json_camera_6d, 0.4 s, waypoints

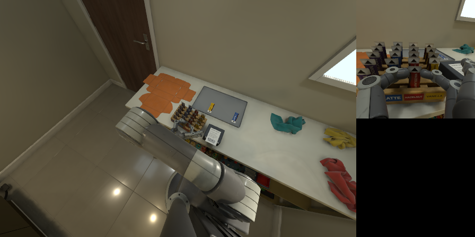R 73 36 846, 66 -61 44, 75 57 -33, 23, tips 0 -26 158, 30 113 165, 0 20 160, -30 115 165. Base. Camera 1658, 0 -50 -87
{"arm": {"position": [0.073, 0.036, 0.846], "rotation": [0.055, -0.548, -0.835, 0.753, 0.572, -0.325], "gripper": 0.023, "thumb": [0.000, -0.026, 0.158], "index": [0.030, 0.113, 0.165], "middle": [0.000, 0.020, 0.160], "ring": [-0.030, 0.115, 0.165]}, "base": [0.000, 0.000, 0.000]}

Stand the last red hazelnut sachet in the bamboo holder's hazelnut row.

{"arm": {"position": [0.070, 0.037, 0.843], "rotation": [0.055, -0.549, -0.834, 0.753, 0.571, -0.326], "gripper": 0.026, "thumb": [0.000, -0.028, 0.158], "index": [0.030, 0.113, 0.166], "middle": [0.000, 0.022, 0.160], "ring": [-0.030, 0.116, 0.165]}, "base": [0.000, 0.000, 0.000]}
